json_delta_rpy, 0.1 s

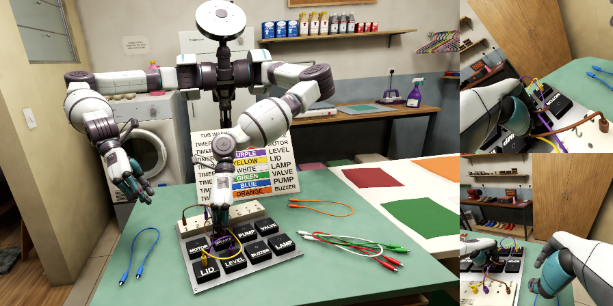R 755 -322 170, 0 50 -87, 100 -1 -1, 14, tips 22 34 153, 23 82 155, 8 54 93. L 808 -118 56, 9 -9 -99, -100 2 -9, 0, tips 12 -60 148, 28 -52 148, 9 -55 80. Base. Camera 1442 -127 536, -93 8 -35, 11 99 -7

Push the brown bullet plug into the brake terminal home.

{"left": {"middle": {"middle_x": 0.0, "middle_y": 0.6, "middle_z": 1.2}}}
